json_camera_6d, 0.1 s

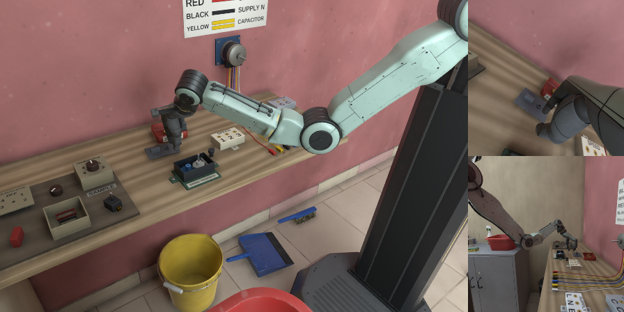R -187 -43 1076, -4 82 58, -46 -52 71, 11, tips 19 35 149, 21 78 150, 8 52 90, -13 48 80. Base. Camera 651, 3 -82 -57
{"arm": {"position": [-0.187, -0.043, 1.076], "rotation": [-0.885, 0.243, -0.397, -0.465, -0.525, 0.713], "gripper": 0.011, "thumb": [0.019, 0.035, 0.149], "index": [0.021, 0.078, 0.150], "middle": [0.008, 0.052, 0.090], "ring": [-0.013, 0.048, 0.080]}, "base": [0.000, 0.000, 0.000]}

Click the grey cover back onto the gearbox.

{"arm": {"position": [-0.194, -0.050, 1.075], "rotation": [-0.885, 0.243, -0.398, -0.465, -0.525, 0.713], "gripper": 0.011, "thumb": [0.019, 0.035, 0.149], "index": [0.020, 0.079, 0.150], "middle": [0.008, 0.052, 0.090], "ring": [-0.013, 0.048, 0.079]}, "base": [0.000, 0.000, 0.000]}
